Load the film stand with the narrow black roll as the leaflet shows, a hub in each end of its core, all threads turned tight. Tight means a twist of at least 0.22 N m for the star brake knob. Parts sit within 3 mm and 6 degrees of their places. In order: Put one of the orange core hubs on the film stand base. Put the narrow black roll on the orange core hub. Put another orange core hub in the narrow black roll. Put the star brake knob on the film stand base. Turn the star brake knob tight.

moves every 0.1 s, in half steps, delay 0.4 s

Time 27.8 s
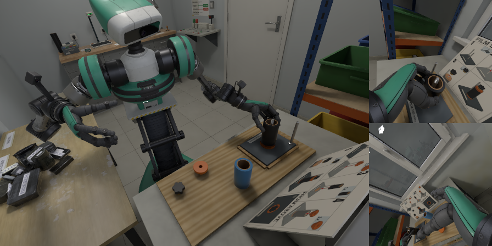C538 R443566343597512521518524404096t515488623i521606624m504606625r487607622l472604602e333603396 L569620384527560425406500466050t514487624i521421625m504421625r488427622l472425609e525633486

L500504500
L500498500
hold
hold
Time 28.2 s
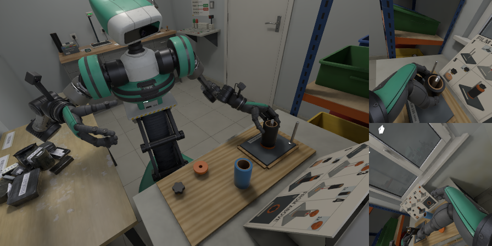C538 R443566343597512521518524404096t515488623i521606624m504606625r487607622l472604602e333603396 L569622384527560424406500466050t515487624i521421625m504421625r488427621l472425609e525633487

hold
hold
hold
L500500500t500484498i500510499r500501500
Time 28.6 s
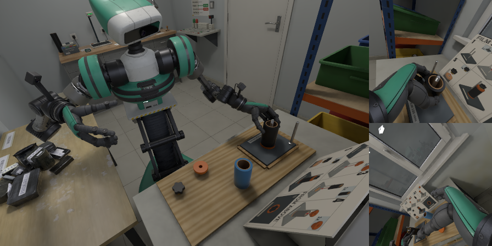C538 R443566343597512521518524404096t515488623i521606624m504606625r487607622l472604602e333603396 L569622383527560425406500466050t515487624i520421625m504421625r487427621l472425609e525633487

Lt500493500i500504500m500502500
Lt500501500i500499500m500499500r500499500
Ll500499500
Lt500501500i500498500m500498500r500498500l500498500
Lt500501500i500498500m500498500r500497500l500497500
Lt500503500i500496500m500496500r500496500l500495500
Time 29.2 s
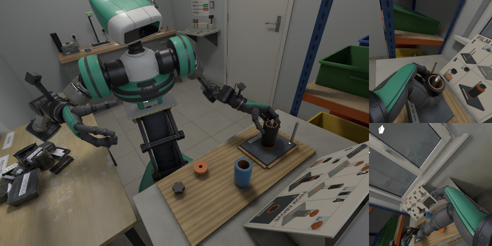C538 R443566343597512521518524404096t515488623i521606624m504606625r487607622l472604602e333603396 L569622383527560424406500466052t515488624i521421625m504421625r487427621l472425609e525633487

Lt500504500m500496500r500490500l500491500
Lt500502500l500490500
hold
L499500501i500499500m500499500r500497500
L495496511t500506500i500493500m500493500r500493500l501497499
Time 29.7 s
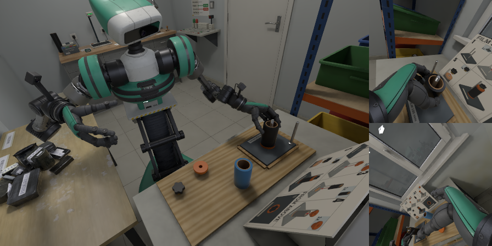C538 R443566343597512521518524404096t515488623i521606624m504606625r487607622l472604602e333603396 L569622383527560424406500466060t515491624i521416625m504416625r487421621l472419609e525633487

L491490527t500511500i500488500m500488500r500488500l500492497
L484484543
L481480556
L482482552e487492546
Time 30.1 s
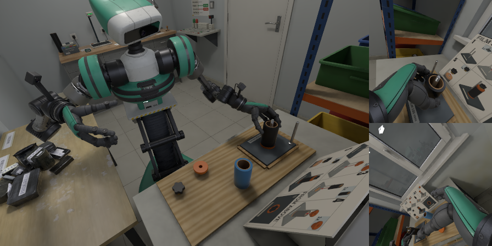C538 R443566343597512521517524404096t515488623i521606624m504606625r487607622l472604602e333603396 L569622384527560424406500466062t515492624i521415625m504415625r487414621l472412609e525633487

L487488537e493492534
L492494520
L497496509
L500498503
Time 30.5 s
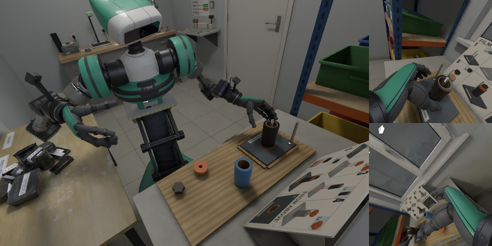C538 R443566343597512521518524404096t515488623i521606624m504606625r487607622l472604602e333603396 L565619393527560424406500466084t515503624i521404625m504404625r487403621l472404606e522633494

hold
hold
hold
Lt500501500i499498500m500509499r500503500l501500500
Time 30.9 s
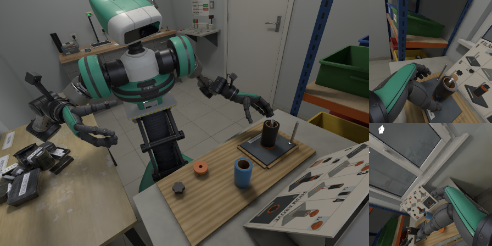C538 R443566343597512521518524404096t515488623i521606624m504606625r487607622l472604602e333603396 L564617397527560424406500466085t515503624i521404625m504403625r487403621l472404606e521632499

Lt500504500i497495500m500534488r500522497l501509503
Lt500507499i495493499m501545470r501548478l504539499
Lt500507499i495494499m502540458r503551454l507556476
Lt500505499m502520464r503531451l506544454
Lr502509468l503517460
Lm500501491l500501479
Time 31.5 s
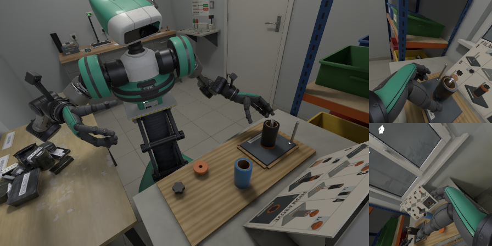C538 R443566343597512521518524404096t515488623i521606624m504606625r487607622l472604602e333603396 L564617397527560424406500466078t515506624i519399625m504427619r487418620l473410608e521632499

Ll500498493
L497494494t500497501i500504501r500500499l500499495
L491478480501502499500t500491501i500509501
L482458461503506500500t500489501i500512500
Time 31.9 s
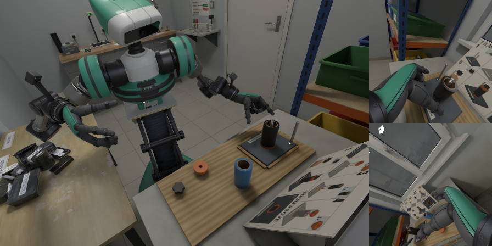C538 R443566343597512521517524404096t515488623i521606624m504606625r487607622l472604602e333603396 L564617397527560424406500466071t515512623i515396624m506456576r490460567l479462565e521632499

L467440447503510500500t500488500i500507499
L450430439503514500500t500496500e546490401
L433436437504516501500t500496500i500499499e539486397
L419454440506518500500e522488400
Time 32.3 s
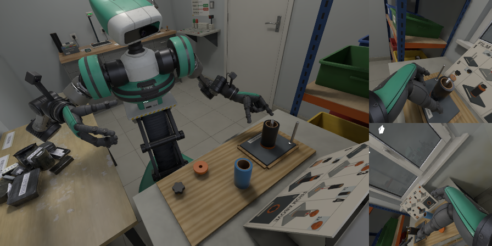C538 R443566343597512521517524404096t515488623i521606624m504606625r487607622l472604602e333603396 L562613393526560425405500468057t515504625i515407627m506456574r490460566l479461560e524632493

L406478448506520500500i500501500e502496419
L400502455507520501500i500501500e490502441
L401526465506520503500e479508467
L404544473504520501500e476514488
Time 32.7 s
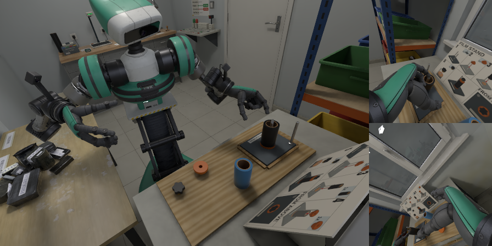C538 R443566343597512521517524404096t515488623i521606624m504606625r487607622l472604602e333603396 L549601381518563424402501478049t515497624i515410625m506456574r490460566l479461560e532630472

L412554480504520501500e475518504
L415556483504518501500e475516506
L419558484504516501500e475514506
L419558481504518501500e475514504
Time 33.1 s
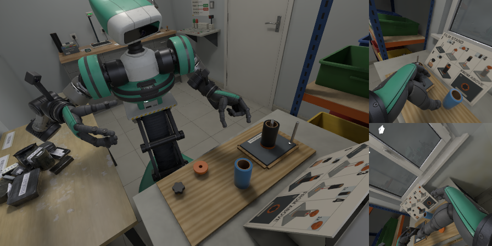C538 R443566343597512521518524404096t515488623i521606624m504606625r487607622l472604602e333603396 L528605373507566425400502492048t515497624i515410625m506456574r490460566l479461560e528631463

L423560477506518503500e474512498
L430558472504516501500e476510494
L445552473503512500500
L462546476503510500500
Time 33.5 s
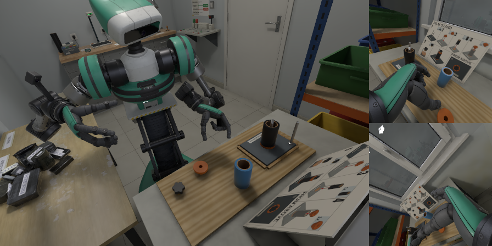C538 R443566343597512521517524404096t515488623i521606624m504606625r487607622l472604602e333603396 L513616369500568427400502502048t515497624i515410625m506456574r490460566l479461560e524634464

L480540478
L491532480
L498518487
L500508494
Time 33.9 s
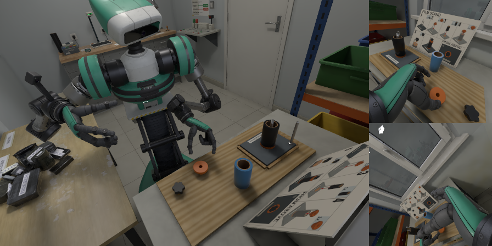C538 R443566343597512521517524404096t515488623i521606624m504606625r487607622l472604602e333603396 L498628363492570430401501513048t515497624i515410625m506456574r490460566l479461560e519637463

hold
hold
L500498500
hold
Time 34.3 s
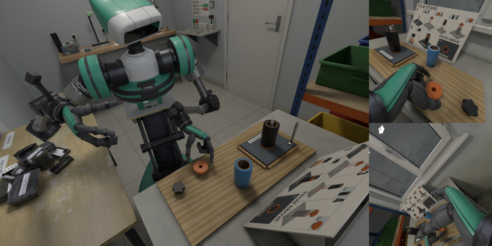C538 R443566343597512521517524404096t515488623i521606624m504606625r487607622l472604602e333603396 L497633360491571430401501514048t515497624i515410625m506456574r490460566l479461560e517637463

L501502499
L501514496
L498524493501500501500
L498526493
L500520494
L500512497
hold
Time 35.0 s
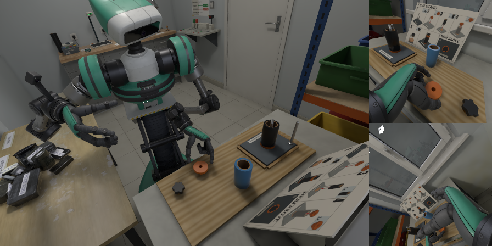C538 R443566343597512521518524404096t515488623i521606624m504606625r487607622l472604602e333603396 L497634360491571430401501514048t515497624i515410625m506456574r490460566l479461560e517637463

hold
Lt500499500i500502500
Lt500495500i500506500
hold
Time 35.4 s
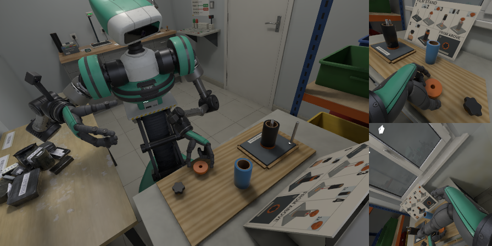C538 R443566343597512521517524404096t515488623i521606624m504606625r487607622l472604602e333603396 L497639359491571430401500514048t515497624i515410625m506456574r490460566l479461560e517638464

Lt500495500i500506500
L500500500t500496500i500505500
Lt500496500i500505500e507496498
Lt500496500i500505500
Lt500496500i500505500
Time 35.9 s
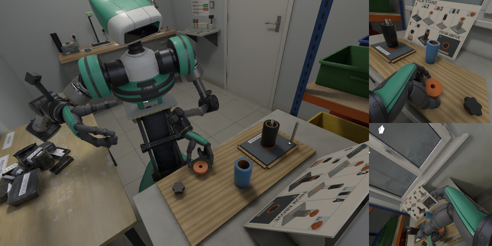C538 R443566343597512521518524404096t515488623i521606624m504606625r487607622l472604602e333603396 L497639359490571430401500514041t515492624i515417625m506456574r490460566l479461560e517638464

Lt500498500i500503500
Lt501494500i501507500m500500498r500500498l500500498
Lt501489499i501511499m500500497r500500497l501500497
Lt501488499m500500497r500500497
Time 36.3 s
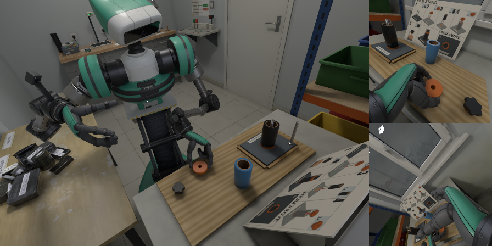C538 R443566343597512521518524404096t515488623i521606624m504606625r487607622l472604602e333603396 L497639359491571430401500514036t515489624i515421625m506456574r490460566l479461560e517637464

Lt500486498i501512498m500500497r500500497l501499497
Lt500487499m500500497r500500497
Lm500500497r500500497l500500498
L500498500m500500497r500500497l500500498
L504484501
L513464504500498500500m500500497r500499497l500499498
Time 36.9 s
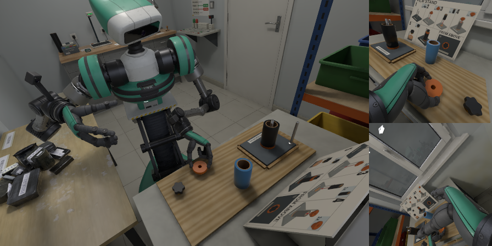C538 R443566343597512521518524404096t515488623i521606624m504606625r487607622l472604602e333603396 L497639359490571430401500514034t515488624i515422625m506456570r490460562l479460555e517637464

L531450510499494501500
L553446517500490500500t501487499m500500497l500499498
L570444525500486500500r499499499e528488502
L580440529500484500500e533486503
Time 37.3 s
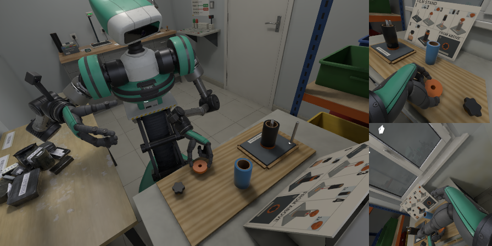C538 R443566343597512521518524404096t515488623i521606624m504606625r487607622l472604602e333603396 L498636359491571430401500513034t515488624i515422625m506456567r491460559l479460553e518637463

L584440530500484500500m500499499l500499499e533484503
L584440530500484500500r500499499e530484500
L583440529500484500500e528484499
L583438529500484500500e527482495
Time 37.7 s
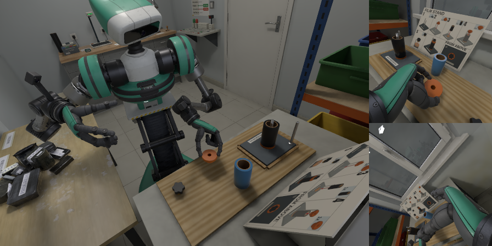C538 R443566343597512521518524404096t515488623i521606624m504606625r487607622l472604602e333603396 L511624364496571429400500505034t515488624i515422625m506456564r490459557l478459551e522635463

L586440528501484499500e527480495
L586442528501482499500e527480492
L587446530500482500500e527480492
L589450531499480499500e528480496
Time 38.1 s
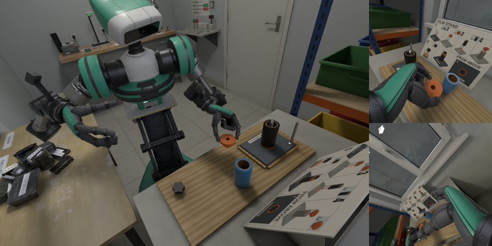C538 R443566343597512521518524404096t515488623i521606624m504606625r487607622l472604602e333603396 L527613369503571429400499495035t515488624i515422625m506455563r490458556l478458551e527632464

L592458531499480499500e526482505
L593468532500480500500e523482511
L586486531500482500500
L573500527501482499500
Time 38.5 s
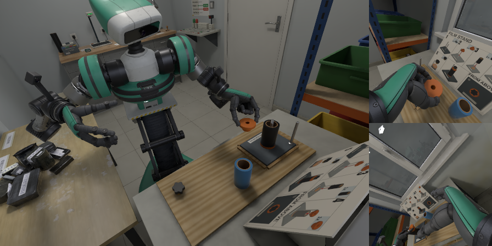C538 R443566343597512521518524404096t515488623i521606624m504606625r487607622l472604602e333603396 L545602375511571430401499483035t515488624i515422625m506455563r490458556l478458551e533628463

L549512518501486499500
L526520508
L510518504
L503510503
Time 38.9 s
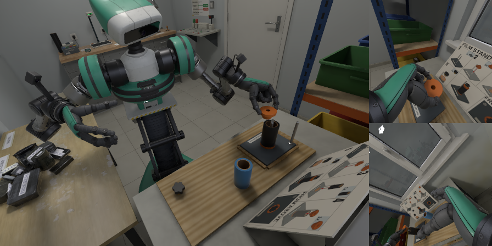C538 R443566343597512521518524404096t515488623i521606624m504606625r487607622l472604602e333603396 L565597382522571433405499469035t515488624i515422625m506455563r490458556l478458551e537625466

hold
hold
L499500499
L499502499
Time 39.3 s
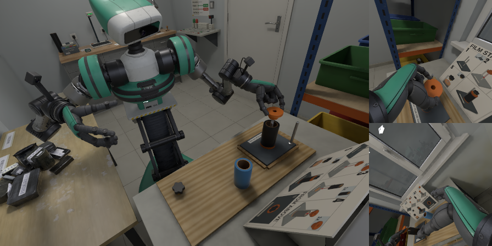C538 R443566343597512521518524404096t515488623i521606624m504606625r487607622l472604602e333603396 L569600384524571434406500466035t515488624i515422625m506455563r490458556l478458551e537626468

L499504499
L500506500
L500506500
L500506500
L500506500
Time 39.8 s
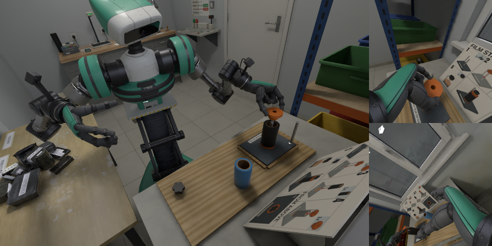C538 R443566343597512521518524404096t515488623i521606624m504606625r487607622l472604602e333603396 L569601384524571434406500466035t515488624i515422625m506455563r490458556l478458551e536626469

L499508501
L499508501
L500508500
L500508500
